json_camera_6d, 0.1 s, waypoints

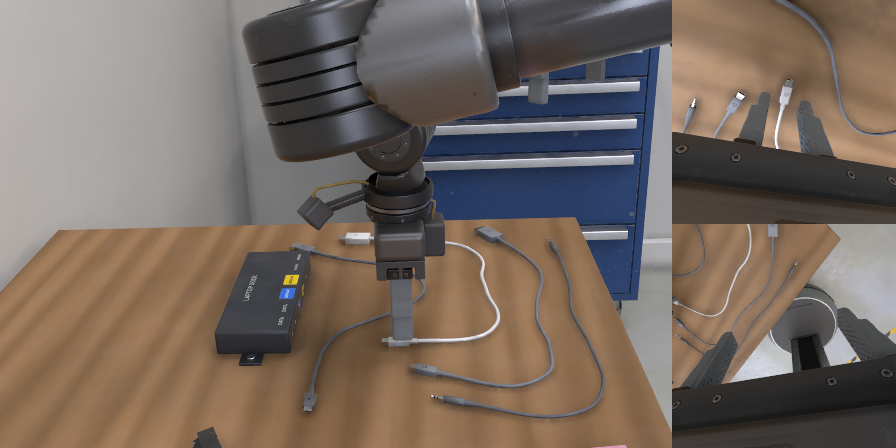R 265 -164 969, 6 92 40, 71 -32 63, 110. L 69 99 889, 6 92 40, 4 -40 92, 31. Camera 479, -6 -92 -39
{"right": {"position": [0.265, -0.164, 0.969], "rotation": [-0.700, -0.242, 0.673, 0.712, -0.319, 0.626], "gripper": 0.110}, "left": {"position": [0.069, 0.099, 0.889], "rotation": [-0.997, 0.040, 0.064, 0.043, -0.400, 0.916], "gripper": 0.031}}

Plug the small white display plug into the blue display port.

{"right": {"position": [0.264, -0.163, 0.969], "rotation": [-0.700, -0.241, 0.672, 0.711, -0.319, 0.626], "gripper": 0.110}, "left": {"position": [0.069, 0.100, 0.889], "rotation": [-0.997, 0.041, 0.062, 0.041, -0.400, 0.916], "gripper": 0.031}}
